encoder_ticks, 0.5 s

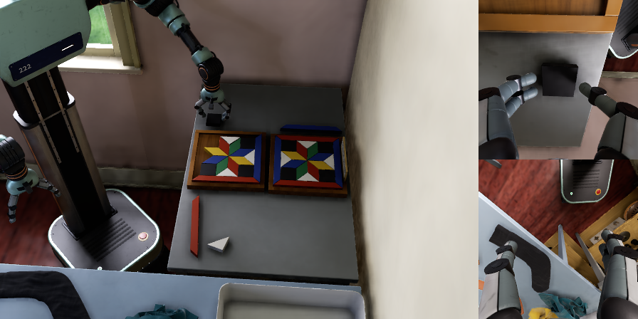R joints -27 3 135 3 -108 -88, 261 -243 170, 0 0 -100, 0 100 0, 126, tips 0 -75 146, 12 74 147, -12 74 147. L joints -32 50 92 50 -59 42, 249 502 31, 0 0 -100, -76 -65 0, 63, tips 0 40 139, 12 -40 141, -12 -40 141. Torso joints 884. Base. Camera 1350 -403 1402, -48 45 -75, 69 72 -1
1743,2083,3584,2082,817,1051,126,0,-75,146,12,74,147,-12,74,147,1685,2622,3090,2614,1374,2526,63,0,40,139,12,-40,141,-12,-40,141,884,0,0,2048

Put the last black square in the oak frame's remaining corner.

1743,2083,3584,2082,817,1050,126,0,-75,146,12,74,147,-12,74,147,1719,2573,3044,2584,1371,2487,63,0,40,140,12,-40,141,-12,-39,141,884,0,0,2048
